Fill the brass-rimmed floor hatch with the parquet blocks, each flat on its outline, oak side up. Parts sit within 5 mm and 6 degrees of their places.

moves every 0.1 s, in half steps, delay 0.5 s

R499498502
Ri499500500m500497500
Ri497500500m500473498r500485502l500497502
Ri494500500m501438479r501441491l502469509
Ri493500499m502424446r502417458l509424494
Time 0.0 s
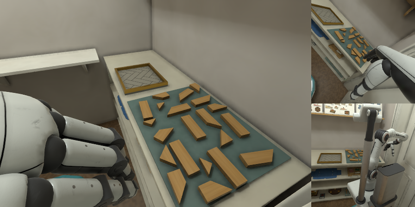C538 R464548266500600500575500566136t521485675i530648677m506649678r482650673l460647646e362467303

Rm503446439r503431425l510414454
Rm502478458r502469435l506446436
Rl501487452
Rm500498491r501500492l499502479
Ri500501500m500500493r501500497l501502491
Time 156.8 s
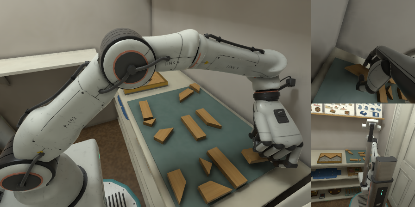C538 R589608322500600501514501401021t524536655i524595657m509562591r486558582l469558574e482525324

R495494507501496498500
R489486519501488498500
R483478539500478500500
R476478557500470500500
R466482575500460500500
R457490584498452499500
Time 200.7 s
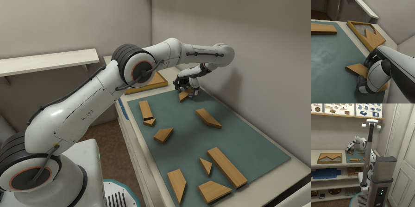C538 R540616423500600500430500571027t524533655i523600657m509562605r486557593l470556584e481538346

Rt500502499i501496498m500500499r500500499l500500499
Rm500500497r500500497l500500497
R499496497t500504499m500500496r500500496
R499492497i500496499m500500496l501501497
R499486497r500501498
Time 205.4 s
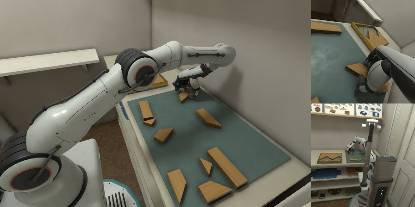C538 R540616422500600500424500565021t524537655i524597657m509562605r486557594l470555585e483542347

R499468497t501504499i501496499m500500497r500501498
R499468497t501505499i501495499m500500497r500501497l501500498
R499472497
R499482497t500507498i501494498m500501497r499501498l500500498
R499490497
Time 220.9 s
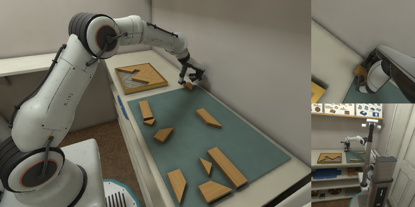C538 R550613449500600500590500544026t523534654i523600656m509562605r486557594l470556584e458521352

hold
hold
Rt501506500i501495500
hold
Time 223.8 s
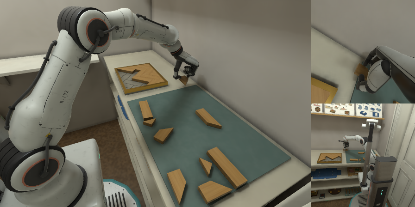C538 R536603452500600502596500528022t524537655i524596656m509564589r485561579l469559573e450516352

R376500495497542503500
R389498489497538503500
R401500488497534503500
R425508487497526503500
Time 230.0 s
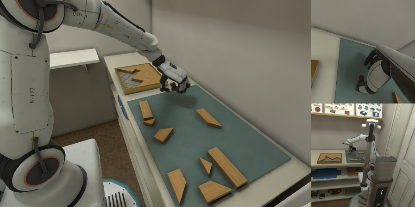C538 R527607410501600502600499491026t524533655i523600656m509562605r486557594l469556585e437500328

R542498381500484500500
R535498387501484498500
R528496399499486497500
R523496405498486499500
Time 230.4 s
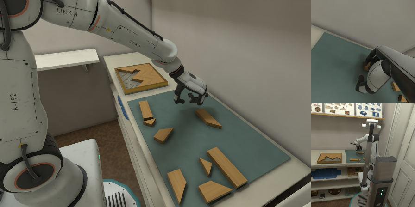C538 R542607385501600501600499505026t524533655i523600656m509562605r486557594l469556585e436497317

R517498414498486499500
R514498412498488499500
R509498413498488499500
R508498414498486499500
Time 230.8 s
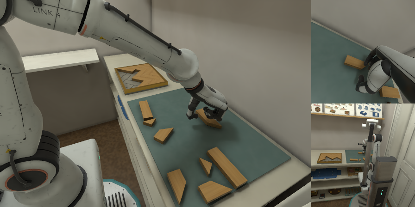C538 R551607360500600502598499518026t524533655i523600656m509562605r486557594l469556585e434496310

R506500411498486499500
R504500410497486501500
R502504425497488501500
R501508448500492500500
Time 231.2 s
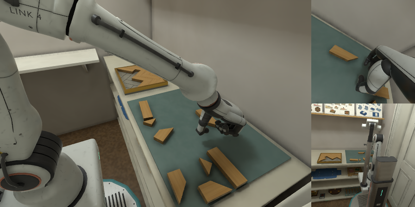C538 R554607341500600501596499527026t524533655i523600656m509562605r486557594l469556585e433495306

R497512472
R497510492
R498508499
R500504500
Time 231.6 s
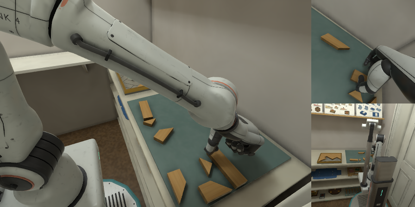C538 R556607322500600500593500537026t524533655i523600656m509562605r486557594l469556585e435495303

hold
hold
hold
hold
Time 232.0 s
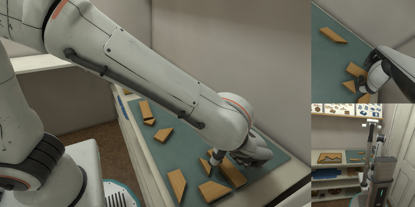C538 R556609317500600501592499540026t524533655i523600656m509562605r486557594l469556585e436496302

hold
R497500501
hold
R499500502
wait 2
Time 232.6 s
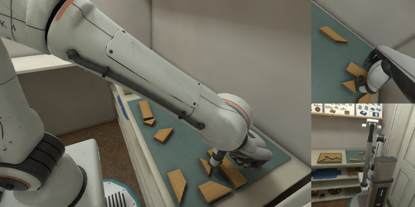C538 R556610317500600500592500540026t524533655i523600656m509562605r486557594l469556585e436496302

R499504497
R497510497497500501500
R497516497
R497518497
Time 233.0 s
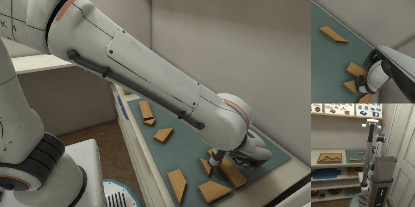C538 R556610317500600500592500540026t524533655i523600656m509562605r486557594l469556585e436496302

R497516497
R498510499
R498506499
R498504499
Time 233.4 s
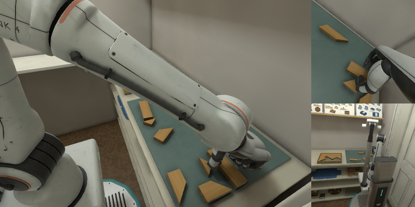C538 R555612317500600499592501540026t524533655i523600656m509562605r486557594l469556585e437496302

hold
hold
Rt500504500i500498500
Rt500506500i500495500
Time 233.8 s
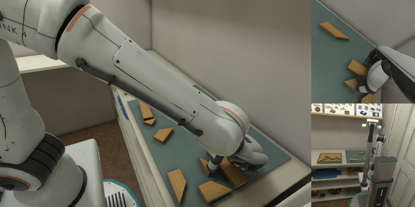C538 R555615317500600499592501540026t524533655i523600656m509562605r486557594l469556585e439496302

hold
Rt500503500i500495500
Rt500501499i500498499l501500499
Rt500502498i500497498m500500497r500500497l501500497
R500498500m500500496r500500496l501500496
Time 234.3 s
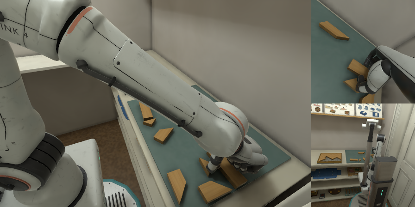C538 R555615317500600499592501540024t524535655i524599656m509562605r486557594l469556585e439496302

R500492500t500504499i500496499m500500496r500500496
R498486499t501505499i501496499m500500497r500501497l500501498
R498478499t501506499i501495499m500500497r500501497l500501498
R498472499i501494498m500500497r500501497l500501498
R498470499t501507498m500500497l501500498
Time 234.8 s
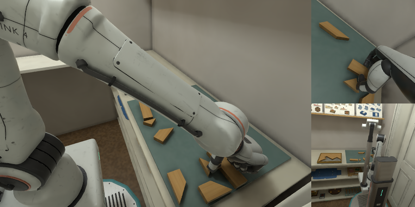C538 R555615317500600499592501540021t524537654i524596656m509562603r486557592l470556583e439496302

R498474499i501493498r500501498l501500498
R500482500t500508497i501492497m500501498r500501498
R500490500
Rt500510497i501491497m500501498r500501498l500501498
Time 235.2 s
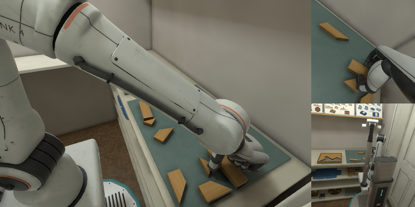C538 R555612317500600499592500540020t524537655i524596656m509562599r486558588l469557580e437496302

hold
Rt501511496i502490496m500500498r499501498l500501498
hold
Rt501512496i502488496m500500498r500501498
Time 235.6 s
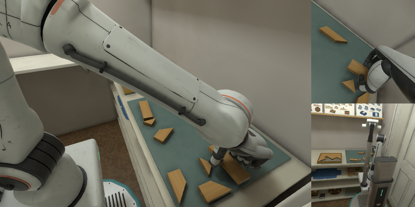C538 R555608317500600499592500540021t524537655i524596656m509563596r486559585l470557577e435495302

B496506500
Rt501513495i502487495m500500498r500501498l500500498 B489517500
B481528499
R494494504t501514495i502486494m500501498r499501498l500501498 B475538499
B470544499
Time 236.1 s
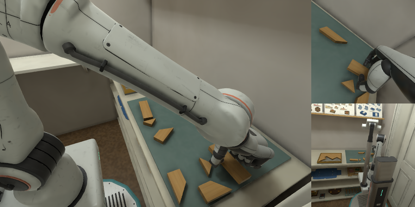C538 R555608317500600499592501540021t524537655i524596657m509563593r486560583l469558575e435495302

B467549499
B467551499
B467550499
B470546499
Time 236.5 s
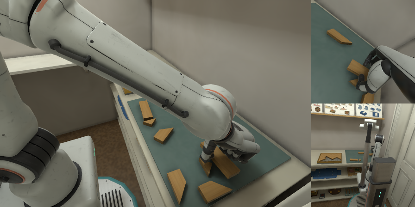C538 R544607323499600499592501540021t524537655i524596657m509563591r486561581l469559573e424495310

B475538499
B480529499
B487518500
hold
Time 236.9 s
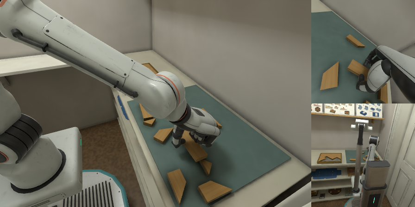C538 R523607338500600499592501539021t524537655i524596657m509564590r485561580l468559573e402495324

hold
hold
hold
hold
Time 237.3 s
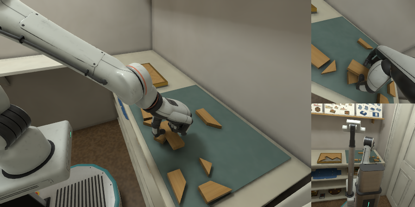C538 R509607346500600499592500539021t524537655i524596657m509564590r485561580l468559573e389495333

R502498516500502500500
R505496535500506500500
R507496560500510500500
R507496579501512498500
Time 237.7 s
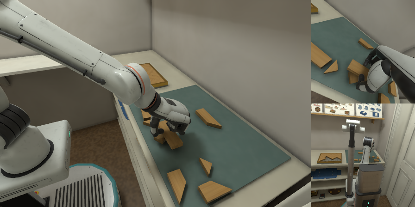C538 R509607346500600499592501539021t524537655i524596657m509564590r485561580l468559573e389495333

R507496590501514498500
R504494591501516498500
R502494592501516498500
R498494591501514498500
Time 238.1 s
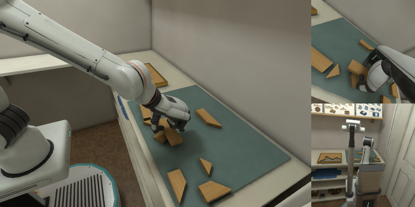C538 R511607353499600499594501535021t524537655i524596657m509564590r485561580l468559573e389496334

R495494593501514498500
R490494600503516499500
R486496609503516499500
R480494618503518499500
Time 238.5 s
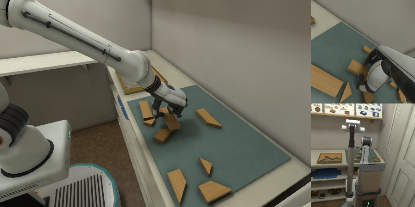C538 R512607373500600499597500524021t524537655i524596657m509564590r485561580l468559573e391496338

R472494621501518498500
R466494620501518498500
R462494619503518499500
R456494618503518499500
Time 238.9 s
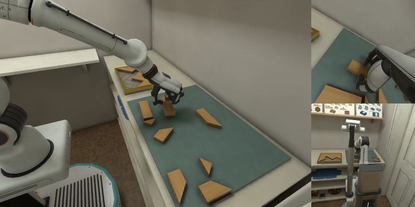C538 R510606395500600500599500513021t524537655i524596657m509564590r485561580l468559573e393497344

R451494618502518501500
R444494615502518501500
R438494615502518501500
R430494618502518501500
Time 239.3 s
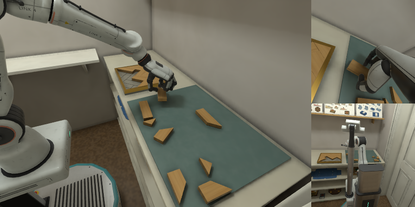C538 R504605422502600500600498499021t524537655i524596657m509564590r485561580l468559573e396500355

R425494614502516501500
R420496610502516501500
R415494607502518501500
R414494600502516501500
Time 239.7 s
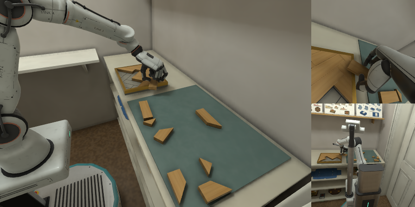C538 R492604448502600501599498484021t524537655i524596657m509564590r485561580l468559573e398506369

R421496584502514501500
R436502564501512503500
R455510544501508503500
R475514522
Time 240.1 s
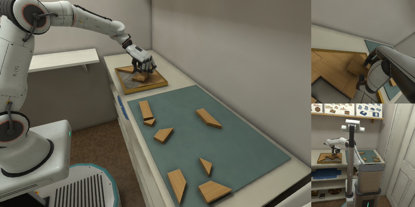C538 R475603473503600501595497470021t524537655i524596657m509564590r485561580l468559573e396515386

R491512505
R501510498
R502508496
R500502496502500501500
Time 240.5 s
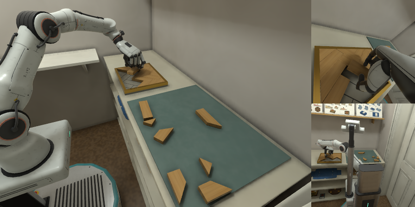C538 R461604488503600501592497461021t524537655i524596657m509564590r485561580l468559573e392525398

hold
hold
hold
hold
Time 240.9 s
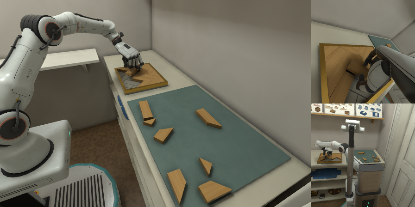C538 R459607489503600502592498461021t524537655i524596657m509564590r485561580l468559573e392526399

hold
R500496496
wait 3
R497500497
R495502496499502502500
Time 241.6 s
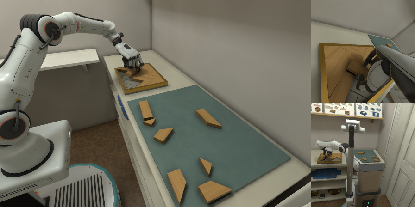C538 R459607489503600502592499461021t524537655i524596657m509564590r485561580l468559573e392526398

R497504497
R499506497
R499510497
R497512497
R499514497
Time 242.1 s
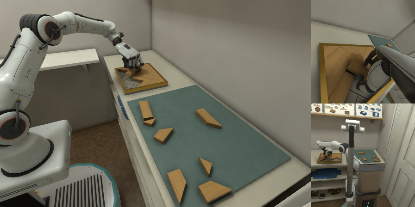C538 R459607488502600502592499461021t524537655i524596657m509564590r485561580l468559573e392526398

R499514497
R501510498
R501504498
R503500499
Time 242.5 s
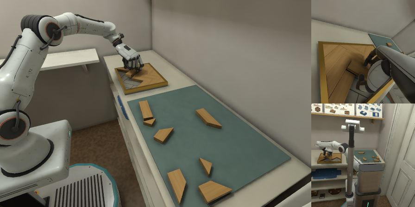C538 R459610488502600502592499460021t524537655i524596657m509564590r485561580l468559573e393526399

hold
hold
hold
Rt500507498i501493497m500500499
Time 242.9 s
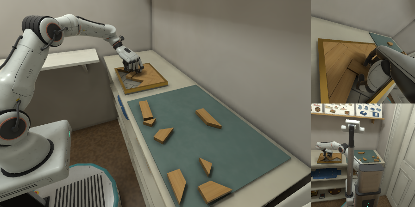C538 R459613489502600502592499460021t524537655i524596657m509564590r485561580l468559573e393527399

Rt500501500i500499500m500500501
Rt500499500i500501500m500500501
Rt500498500i500502500m500500501
Rt500497500i500503500m500500499
Rt499496500i499504500
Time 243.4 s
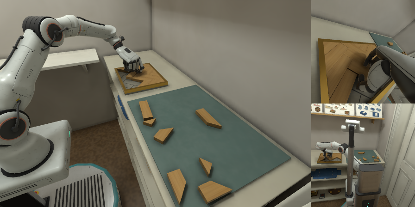C538 R459613489502600502592499460022t524537656i524596657m509564590r485561580l468559573e393527400

R499498497t500498500
hold
Ri500501500
hold
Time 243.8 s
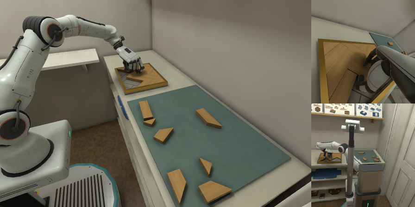C538 R460613489502600502592499460024t524535656i524597657m509564591r485561580l468559573e393527400

R499494497
R499490497r501500500l499500500
R499482497m500499504r501499502l500499502
R499476497t500500499m500498509r500500505l501497507
R505474489500498500500m500498511r499499506l501498505
R514478471498494499500i500499500m500500508r499499504l502497505
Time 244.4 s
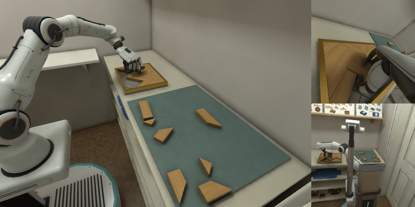C538 R460613489502600502592499460028t524533656i523600657m509564590r485561580l468559573e393527400

R530486445498490499500m500500506r500496506l502498504
R545490421500486500500m500500504r501497505l502498504
R555494397500482500500r501498505
R558496381500478500500r500500503l500500502
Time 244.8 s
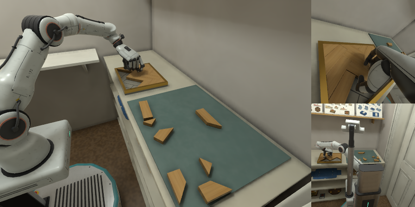C538 R460609488502600502592499461027t524533655i523600657m509562598r486560585l469557578e393526398

R555498371500476500500m500500501l500501502
R547496370500476500500r499500502
R540496371498478499500r500500501
R534496371498478499500
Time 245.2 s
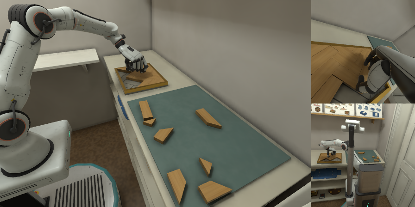C538 R469607473502600501596499471026t524533655i523599656m509562605r486557591l470554582e394514385

R527498372498478499500
R520498372498478499500
R514498376498478499500
R507496377498478499500
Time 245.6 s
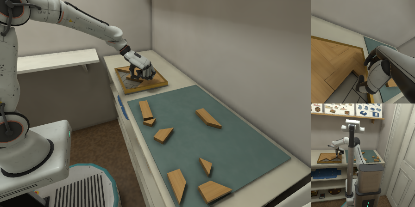C538 R481607442501600501600499491026t524533655i523599656m509562606r486557594l470555584e392502364

R503496382498478499500
R497498396498480499500
R494502417498484499500
R495506441497490501500
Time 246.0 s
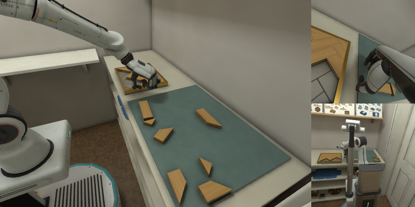C538 R485607418500600501600500507026t524533655i523599656m509562606r486557594l470555584e385496346

R497508466497494501500
R497510486
R500508496
R501506498
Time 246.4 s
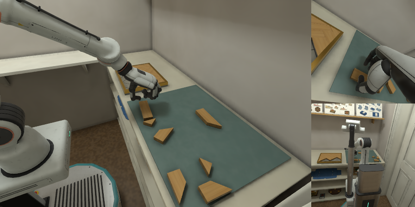C538 R485607396501600501597499523026t524533655i523599656m509562606r486557594l470555584e375494336

hold
R498500499
hold
hold
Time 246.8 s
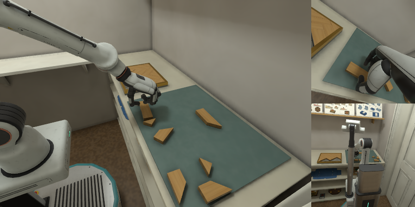C538 R484609391500600500597500525026t524533655i523599656m509562606r486557594l470555584e374494335

hold
hold
hold
R500500500
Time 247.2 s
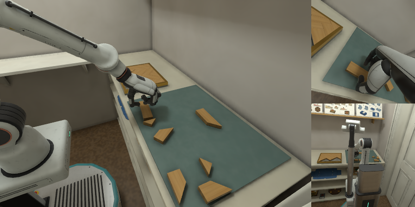C538 R484610391500600499597500525026t524533655i523599656m509562606r486557594l470555584e374494335

hold
hold
R500498500
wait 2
R498504499
R498510499
R499516497
R499516497502500501500
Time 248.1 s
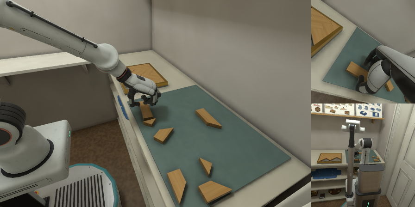C538 R484610391500600499597500525026t524533655i523599656m509562606r486557594l470555584e374494335

R499514497
R499510497
R500506500
R500502500
hold
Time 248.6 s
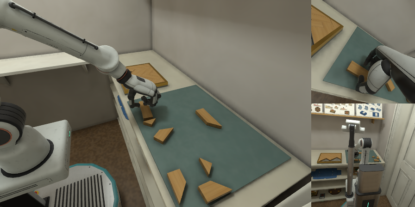C538 R484612391500600499597500525026t524533655i523599656m509562606r486557594l470555584e376494336

hold
Rt500504500i500497500
Rt501507500i501495500
Ri501495500
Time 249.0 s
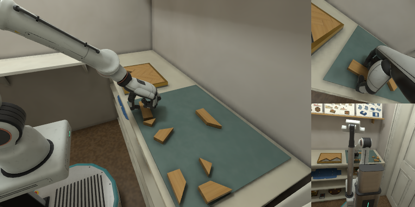C538 R484615391500600500597500525026t524533655i523599656m509562606r486557594l470555584e377494337

Ri500495500
Rt499501499i500497499m500500499
Rt500506497i501492496m500500496r500501497l500501497
Rt500511495i502488494m500499495r500500496l501501496
Rt501513495i502487494m500500495r500500496
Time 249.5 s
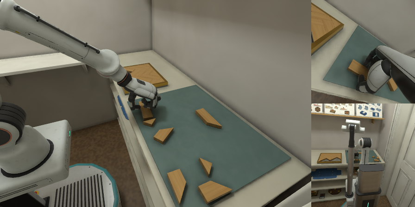C538 R484615391500600500597500525021t524537655i524596657m509562606r486557594l470555584e377494337

Rt501515495i502486495m500500495r500500496l501501496
R499494497m500500496r500500496
R499486497m500500496r500500496l501501497
R500476500m500500496r500501496l500501497
